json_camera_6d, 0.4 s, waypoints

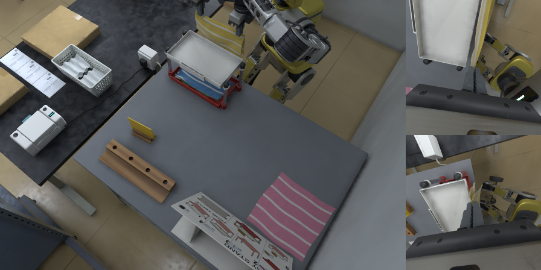R -9 -516 1313, 0 45 89, 59 -72 36, 2. L 147 -414 1260, 0 45 89, 59 -72 36, 3. Base. Camera 1236, -1 -45 -89
{"right": {"position": [-0.009, -0.516, 1.313], "rotation": [-0.806, -0.526, 0.271, 0.592, -0.720, 0.362], "gripper": 0.002}, "left": {"position": [0.147, -0.414, 1.260], "rotation": [-0.806, -0.528, 0.267, 0.592, -0.722, 0.358], "gripper": 0.003}, "base": [0.000, 0.000, 0.000]}

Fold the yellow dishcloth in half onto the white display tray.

{"right": {"position": [-0.016, -0.498, 1.330], "rotation": [-0.802, -0.532, 0.272, 0.597, -0.723, 0.347], "gripper": 0.000}, "left": {"position": [0.141, -0.395, 1.278], "rotation": [-0.804, -0.528, 0.272, 0.594, -0.728, 0.342], "gripper": 0.006}, "base": [0.000, 0.000, 0.000]}
